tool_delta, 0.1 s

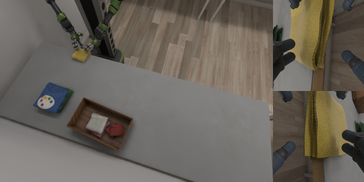R -556 1046 819, 30 45 -84, -15 -85 -51, 73, tips 0 -46 145, 12 44 146, -12 45 146. L -465 1046 794, -71 45 -54, 15 85 51, 73, tips 0 46 146, 12 -44 147, -12 -45 146. Base. Camera 1835, 1 94 34, 100 -1 0

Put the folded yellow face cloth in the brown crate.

R499496501496500498501t500500500i500500500m500500500 L499503502504500502501t500500500i500500500m500499500 B500500500
